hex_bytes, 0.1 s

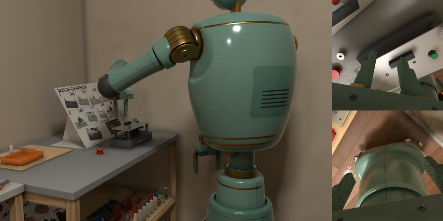R 190 519 1569, 0 100 0, 88 0 47, 110. L -211 267 1603, 0 100 -1, 92 0 39, 34. Base. Camera 1202, 0 15 99, 100 0 0

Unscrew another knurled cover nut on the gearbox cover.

8008008008008008000008CC8B981E8037FCAABB0F800800800
